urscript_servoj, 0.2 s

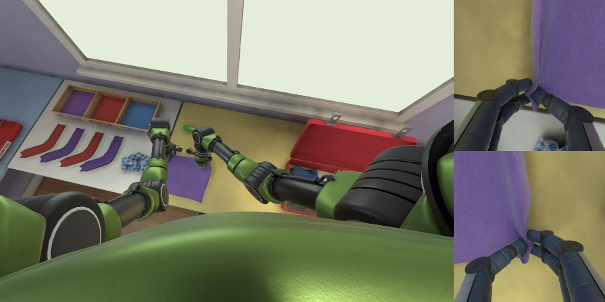R joints -37 17 55 28 -90 55, 408 74 43, 11 -5 -99, 92 -37 12, 0, tips 0 -11 144, 12 5 146, -12 5 147. L joints 2 11 64 -11 -105 -20, 471 252 43, 12 -4 -99, -94 31 -13, 0, tips 0 12 144, 12 -4 147, -12 -3 147. Torso joints 761. Base. Head -6 69. Camera 90 -4 1001, 36 -4 -93, -10 -100 0
servoj([-0.6500, 0.2951, 0.9632, 0.4845, -1.5747, 0.9578]) # right
rq_move(255) # right
set_thumb([0.000, -0.011, 0.144]) # right
set_index([0.012, 0.005, 0.146]) # right
set_middle([-0.012, 0.005, 0.147]) # right
servoj([0.0427, 0.1911, 1.1096, -0.1953, -1.8334, -0.3554]) # left
rq_move(255) # left
set_thumb([0.000, 0.012, 0.144]) # left
set_index([0.012, -0.004, 0.147]) # left
set_middle([-0.012, -0.003, 0.147]) # left
set_torso([0.761])
set_base([0.000, 0.000, 0.0000])
set_head([-0.0979, 1.2010])

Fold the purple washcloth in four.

servoj([-0.6884, 0.2417, 1.0768, 0.4351, -1.5729, 1.0131]) # right
set_thumb([0.000, 0.009, 0.134]) # right
set_index([0.012, -0.012, 0.137]) # right
set_middle([-0.012, -0.013, 0.137]) # right
servoj([0.0586, 0.1220, 1.2349, -0.1856, -1.8236, -0.3746]) # left
set_thumb([0.000, -0.011, 0.133]) # left
set_index([0.012, 0.014, 0.136]) # left
set_middle([-0.012, 0.018, 0.136]) # left
set_base([0.000, 0.000, -0.0001])
set_head([-0.0959, 1.2001])
